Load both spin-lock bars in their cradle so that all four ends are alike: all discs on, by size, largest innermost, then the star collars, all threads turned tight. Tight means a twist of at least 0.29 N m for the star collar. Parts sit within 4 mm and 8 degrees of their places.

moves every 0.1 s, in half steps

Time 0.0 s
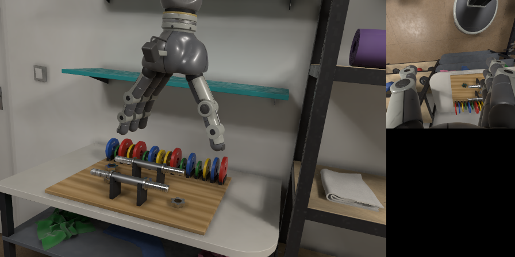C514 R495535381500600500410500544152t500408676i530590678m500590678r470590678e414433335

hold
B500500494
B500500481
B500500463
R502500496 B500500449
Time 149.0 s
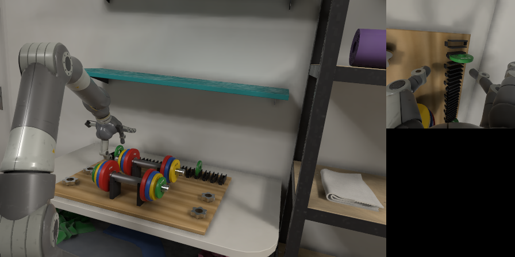C514 R424609560517586549527448581092t500440676i530625657m500555678r470621661e413514432

R486508571509498499500t500499500m500499500
R492504545t500505500i500498502m500491499r500503498
R500502517504500499500t500502500i500500499m500499500r500504496
Rt500506500i500499501m500493500r500503498
Rt500501500i500501499m500504500r500502498
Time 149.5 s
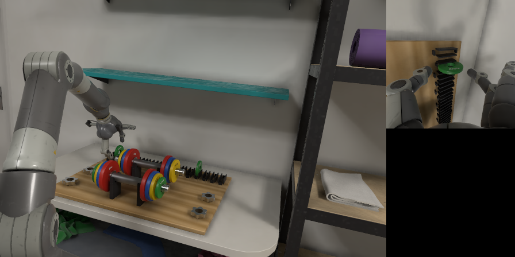C514 R423610568517584552526446580084t500443676i530622659m500551678r470624658e411519439

Ri500504497r500501499
Rt500499500i500503497
R500500500i500501499r500503497
hold
R503500501
hold
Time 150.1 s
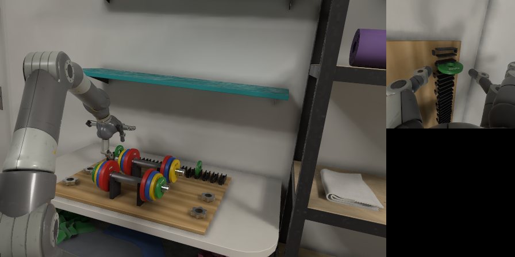C514 R423610568517584552526445580087t500444676i530625657m500554678r470622659e411519439

hold
hold
R502508506489500502500
R505516514477500506500
R508522519474500508500
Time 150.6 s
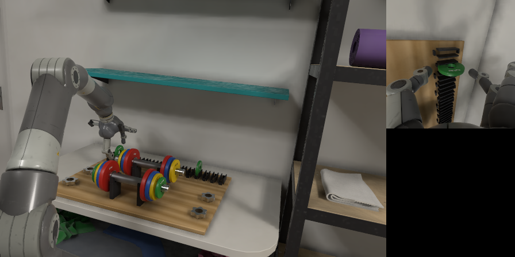C514 R424613570515589542528455585087t500444676i530625657m500554678r470622659e413523444

R509520516477500509500
R506516515477500509500
R505514514478500508500t500504500m500495500r500503497
R504512509486500505500t500512500m500488500
R502506503m500488500
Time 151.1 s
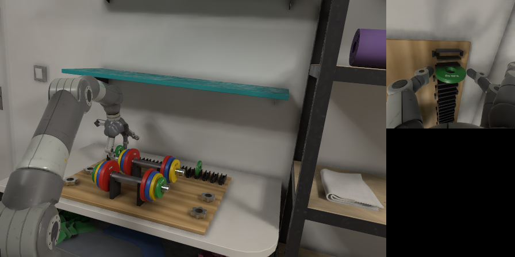C514 R425617573509596526530473591074t500450676i530625657m500547678r470622660e417536457

Rt500512500m500488500r500503497
Rt500507500m500499500
Rt500510498i500497502m500483497r500502499
Rt500522495i500494505m500464490r500498501
Rt500531491i500493506m500450482r500494505
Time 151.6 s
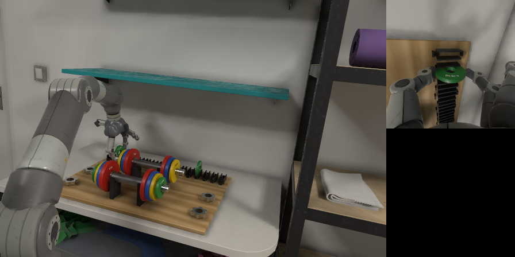C514 R425617573509596526530473591065t500455676i530621660m500543678r470620661e417537457

Ri500492506r500492506
R500498500503500501500t500533491i500492506m500449482r500492506
R501490497514500495500t500532491i500492506m500449481r500492506
R501482497526500492500i500492505r500492505
R499476496532500490500i500492505r500492505
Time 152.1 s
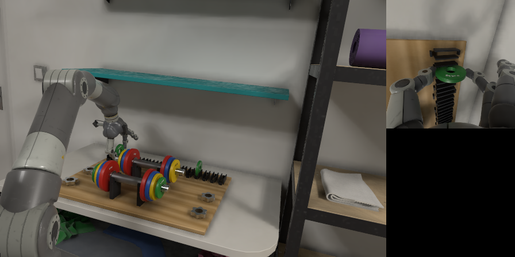C514 R425615573513591538529460587064t500456676i530608669m500543678r470607670e416530452

R499474496532500490500i500492505r500495503
R500466493522500492500i500492505r500495503
R500460483
R501470456494500502500
R502482428486500505500
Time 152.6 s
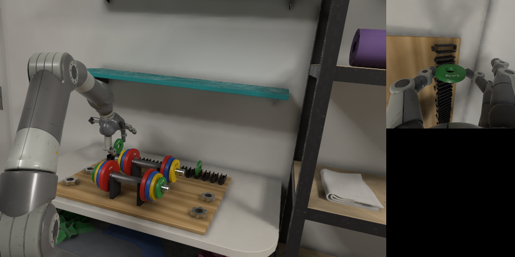C514 R425607566515587547527451583064t500456676i530599675m500543678r470602674e413519440

R500490412482500505500
R500496405480500506500
R499500403478500508500
R500500405478500508500
R500502412479500505500
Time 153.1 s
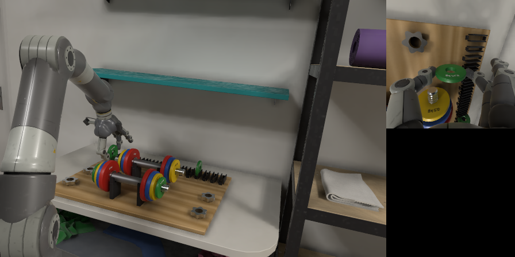C514 R425607540510594531529467590064t500456676i530599675m500543678r470601674e417510426

R504502424480500506500
R514500449486500505500
R524498471491500501500
R515500487
hold
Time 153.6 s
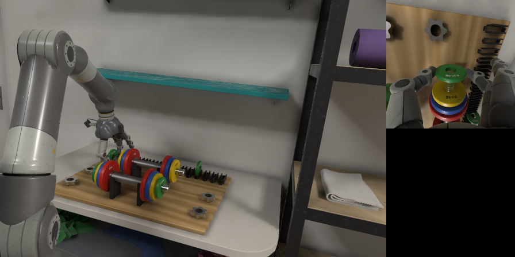C514 R429607530508597523530475592064t500456676i530599675m500543678r470601674e419507420

R500498500498500501500
hold
hold
hold
R511498495
